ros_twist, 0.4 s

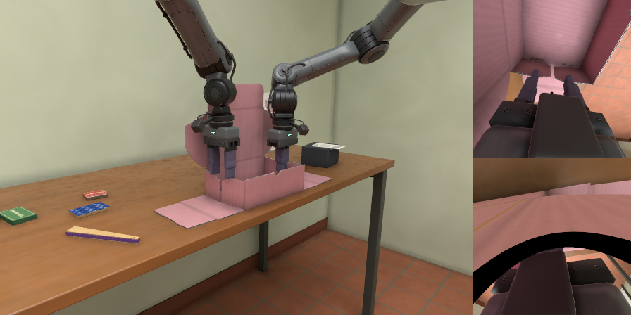R 433 -128 57, 1 0 -100, 0 -100 0, 2. L 438 121 89, -1 0 -100, -100 3 1, 52. Base. Camera -228 715 326, 70 -68 -22, -70 -72 0

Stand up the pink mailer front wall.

right_twist: {linear: {x: 0.003, y: -0.001, z: 0.001}, angular: {x: 0.00, y: 0.01, z: -0.01}}
right_gripper: {position: 0.017}
left_twist: {linear: {x: 0.000, y: 0.000, z: 0.000}, angular: {x: 0.00, y: 0.00, z: 0.00}}
left_gripper: {position: 0.052}
cmd_vel: {linear: {x: 0.000, y: 0.000}, angular: {z: 0.000}}
